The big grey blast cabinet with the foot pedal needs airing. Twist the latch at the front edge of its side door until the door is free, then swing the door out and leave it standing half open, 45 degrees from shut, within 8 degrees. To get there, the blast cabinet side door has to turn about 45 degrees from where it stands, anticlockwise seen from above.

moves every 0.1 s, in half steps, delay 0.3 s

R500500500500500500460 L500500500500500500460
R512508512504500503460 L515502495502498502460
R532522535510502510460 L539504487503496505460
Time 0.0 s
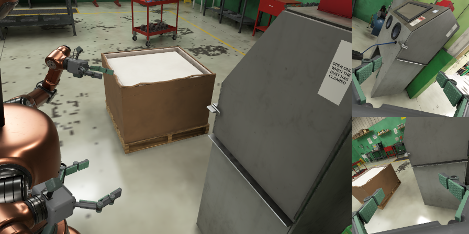C535 R454646373561524575577505436138e413711292 L426638525597514482486470406138e319696572

R556540560519504518460 L569508479504492509460
R573554577524504523460 L593512471506490511460
R580558584528506524460 L601512471506488513500
R580558584528506524460 L603512471506486513500e576378519
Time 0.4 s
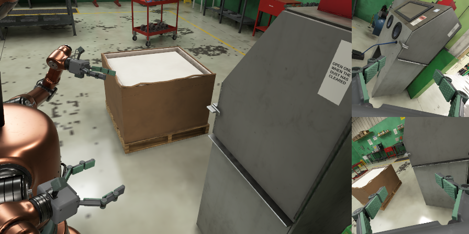C535 R457648376561523576576509436121e413712293 L429638524597516483488471405121e320693573

R580558584528506524460 L603512473506486513500e606410510
R581560587528504526460 L605514471506486513500
R585562590530504526460 L610516470508488514500
R586562592530506526467e539548562 L612516467508488514500
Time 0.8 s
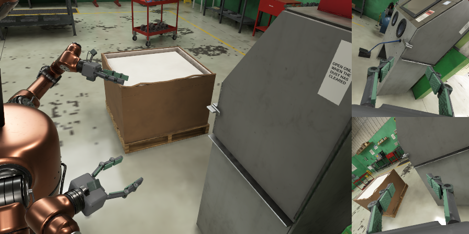C535 R470657390560520577571530436085e415718297 L446640519597524491497473404085e328673577

R586562592530506526500e539552573 L612516467508486514500
R586560594530506526500e539554583 L612516467508486514500
R588560592529506528500e536554588 L612518467505486515500
R586560592530506526500 L612518467508486514500
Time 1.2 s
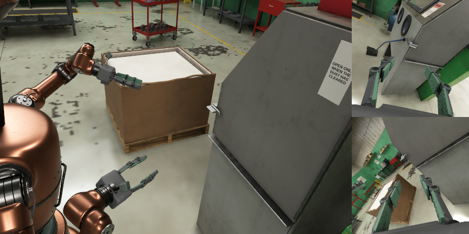C535 R485668406560516579563550441049e420725305 L465643514595531499507477403085e352664576

R586560592530506526500 L612518469508486514500
R586560594530506526500 L614520471508486514500
R588560592527506528500 L613520473508486514500
R588558594527506528500 L613520473506486513500
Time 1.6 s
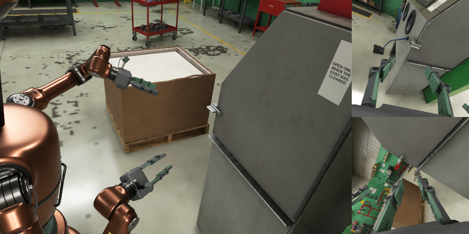C535 R500678421560512579552569450038e426734320 L484646509592539509517482403085e377661568

R588558594529506528500 L613522475506486513500
R588558594530506526500 L613522475506486513500
R588558594530506526500 L612526477508486514500
R588558594530506526500 L612528479508488514500
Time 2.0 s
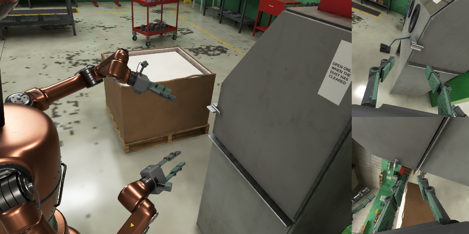C535 R515688437561508579539584461038e430742338 L503649505587546518526487404085e395658556

R588556594529506528500 L609530482508488514500
R590554595529508528500 L602532489508488512500
R587550596527508528500 L589532495506490509500
R586546594528508526500 L571532501505492507500
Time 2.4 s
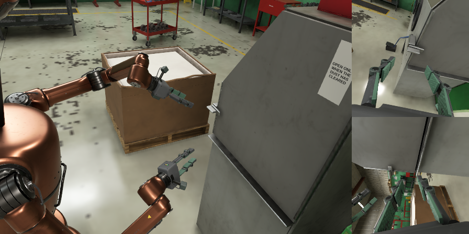C535 R530698453562504578524594476038e432746356 L523653501581553526535494406085e409654541

R579536586524506523500 L550524505503494507500
R567526574521504520500 L526514505
R549516554515504515500
R527508530 L500502498
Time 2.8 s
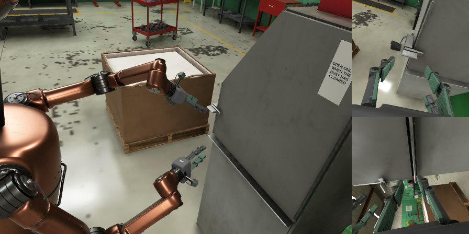C535 R545706469564501576508599491038e436745374 L537659501575557533541499409085e418651526

hold
hold
hold
hold
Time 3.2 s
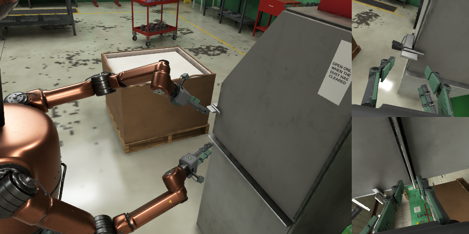C535 R552709478566500575500600500038e440741385 L540660501574558534542500409085e420650522

R511500514 L513508509
R525502531500500500488 L527518519500500500488
R540504548 L543532529
R546508556 L550538534
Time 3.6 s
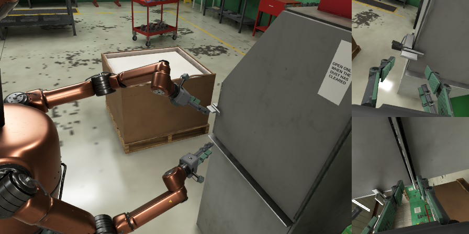C535 R553709478566500575500600500038e440741385 L540660501574558534541500409085e420650522

R543504553 L549536530
R536502544500502500474 L540530524500500498460
R523500529 L526520515500500498460
R513500517 L513510507500500498460
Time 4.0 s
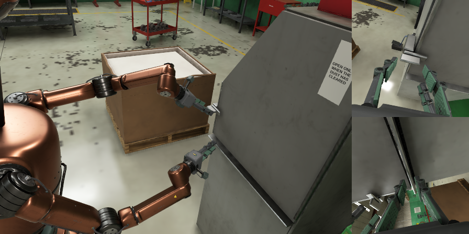C535 R559710486566500575500600500026e445736390 L547666506574558534542500409073e422652519

L504502501500500498460
L504500501500500500490
L504500501500500500490
L502500500500500500490
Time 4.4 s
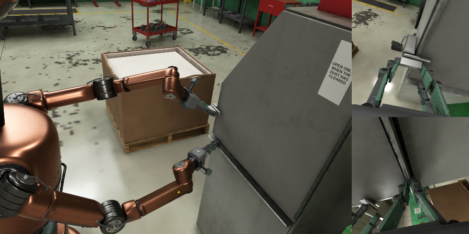C535 R563710491566500575500600500008e448731396 L551669508574558534542500409060e423653516

hold
hold
hold
L500498500489500494500
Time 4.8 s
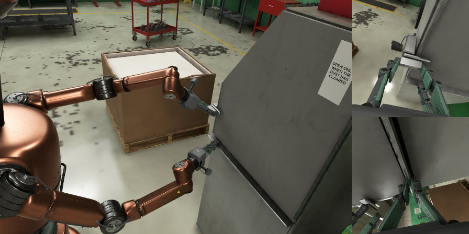C535 R563710491566500575500600500008e448731396 L551669508574558534542500409059e423653516

L498496500476500489500
L498496500465500483500
L498496502459500482500
L498496502457500482500
L498496502457500482500
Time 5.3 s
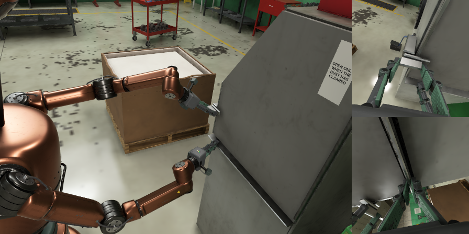C535 R563710491566500575500600500007e448731396 L551669508576557531542495409059e422654518

L497496504457500482500
L497496504457500482500
L497496504457500482500
L497496504457500482500
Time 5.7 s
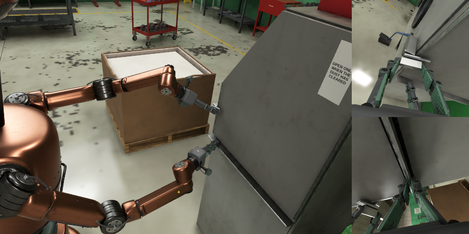C535 R563710491566500575500600500007e448731396 L551668508582555518540469413059e419660525

L497496504457500482500
L497498506457500482500
L497498506457500482500
L497498506457500482500
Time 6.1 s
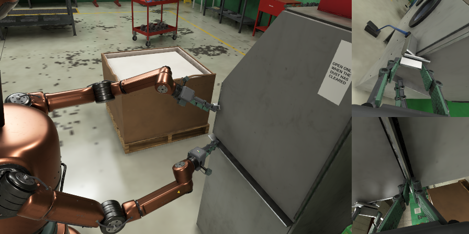C535 R563710491566500575500600500007e448731396 L551667509588548505535445424059e416667531

L497498506457500482500e480566510
L497500506459500482500
L495500505459500482500
L495500505459500482500
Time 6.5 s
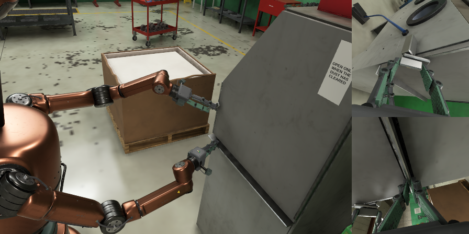C535 R563710491566500575500600500007e448731396 L551666510592538495527425440059e413677535

L495500505457500480500
L495502505457500480500
L495502505457500480500
L495502505459500482500
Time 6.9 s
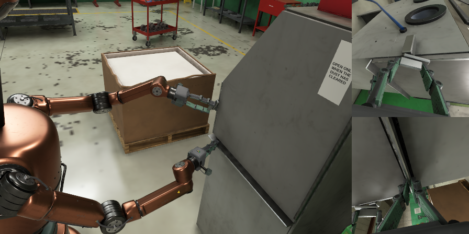C535 R563710491566500575500600500007e448731396 L550666510596525487518410460059e410687536

L495502507463500483500
L495504505468500486500
L497504504480500490500
L497502504
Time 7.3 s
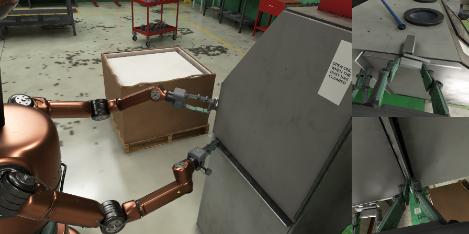C535 R563710491566500575500600500007e448731396 L550666511598510482507402484059e407697534

hold
hold
R502498500 L498500502500500500540
R498498500 L498500500
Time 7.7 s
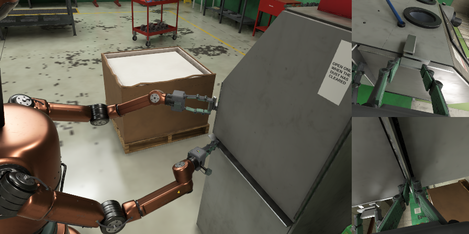C535 R563710491566500575500600500007e448731396 L550666512598501481501400498059e406703532

R489498494500498500500 L496498499
R474498487500494500500 L494496497
R456498477500488500500 L480496500
R439498466500484500500 L460496507501500504500
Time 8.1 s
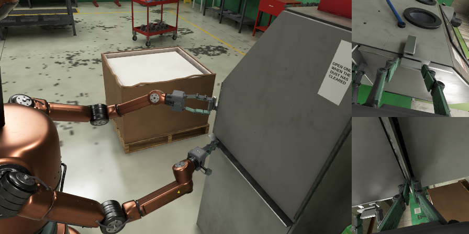C535 R563710491566500575500600500007e448731396 L549666512598501481501400498070e406703532

R423498455500480500500 L437494510502500511500
R415498445500476500500 L422492515504500519500
R407498433500474500500 L413488516505500527500
R403498422500472500500e459540419 L411488516507502536500
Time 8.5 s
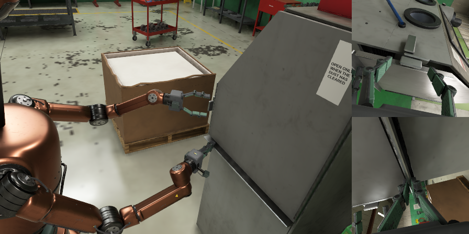C535 R556710487561500579500600500007e446735391 L546666513598502481502400498100e404704533

R400498414500470500500 L416486514508502542500
R402498406500470500500 L424486514510502545500
R407498401500470500500 L435488512508500544500
R412498398500470500500 L445488510509500540500
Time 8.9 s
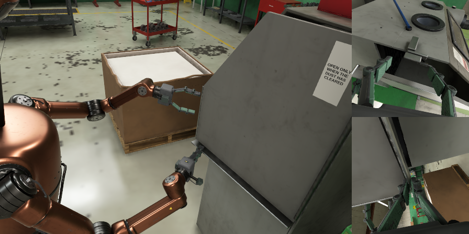C535 R540710476548500588500600500007e440742378 L531665515597518482518402495100e398703542

R419498393500470500500e466512420 L456490508506500534500
R423500390500470500500e470508425 L466490506505502527500
R428500386500470500500e472502425 L479494502503502519500
R433500383500472500500e478498424 L490496500
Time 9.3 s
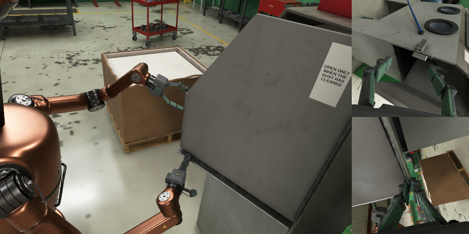C535 R524710459531500595500600500007e434746363 L520663517589542483541409491100e397691549

R441500383500472500500e481492427
R449500386500474500500e486488434
R459500396500478500500e491486441
R467498408500480500500e495484450
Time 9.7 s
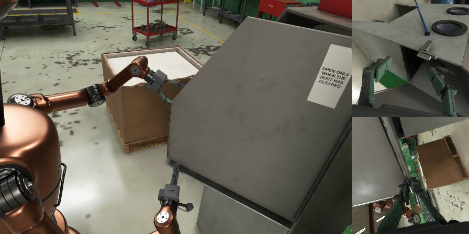C535 R511710441513500599500600500007e429747351 L517661518584551483550414489100e398684551

R476498424500486500500e497486461
R485498440498490500500e498488469
R493498462500494500500
R498498479
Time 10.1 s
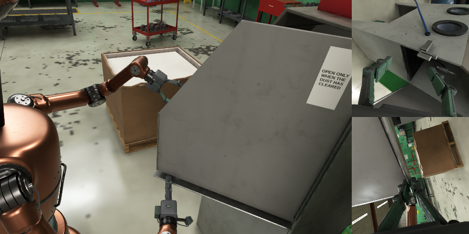C535 R504710424497500600500600500007e427745341 L517662518584551483550414489100e398684551

R503498493500502500500
hold
hold
hold
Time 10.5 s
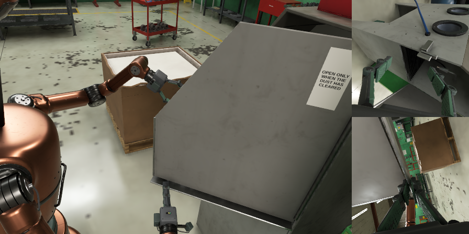C535 R501710418492500600500600500007e427743337 L517662518584551483550414489100e398684551

R502498498500502500540
R500498498500500500540
R500498498500500500540
R499500496500500500540
R501500484500500500540
R500500465498500500540
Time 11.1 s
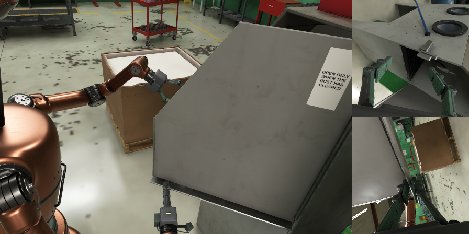C535 R502710418493500600500600500013e427743337 L517662518584551483550414489100e398684551

R502496445494500499540
R501494431486500499533
R501488419478500498500
R500486413470500498500
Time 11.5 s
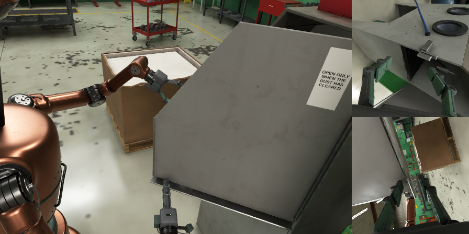C535 R502710415492500600500600500048e427743336 L517662518584551483550414489100e398684551

R498482414464500497500
R496482424462500497500e518432426
R496482436462500497500e516434438
R496486446466500498500
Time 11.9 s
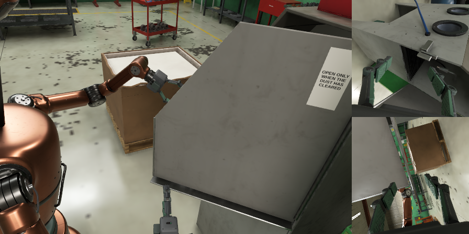C535 R502709403493511599501599489081e428736325 L517662518584551483550414489100e398684551

R496486458472500499500
R498490469478500498500
R497492481486500499500
hold
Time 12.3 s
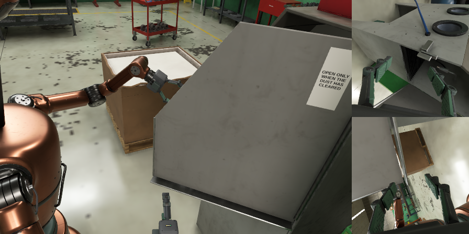C535 R502706391493532594502595468080e431725313 L517662518584551483550414489100e398684551

hold
R500500500
hold
hold
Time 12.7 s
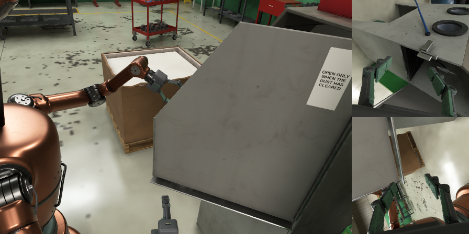C535 R501705386494542591503591458080e432719309 L517662518584551483550414489100e398684551

hold
hold
hold
hold
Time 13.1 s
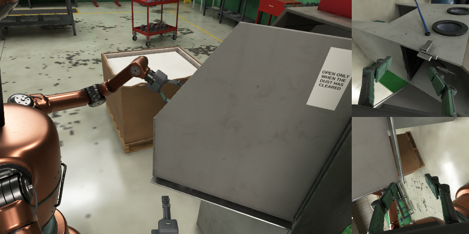C535 R501705386493542591503591458080e432719309 L517662518584551483550414489100e398684551

hold
hold
hold
hold
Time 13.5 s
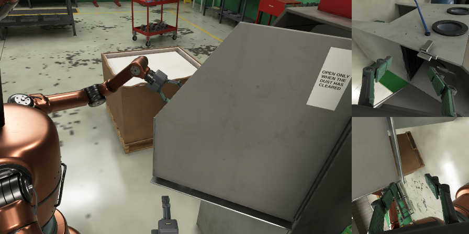C535 R501705386493542591503591458080e432719309 L517662518584551483550414489100e398684551

hold
hold
hold
hold
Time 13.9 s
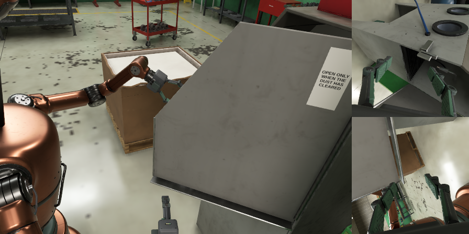C535 R501705386493542591503591458080e432719309 L517662518584551483550414489100e398684551

done
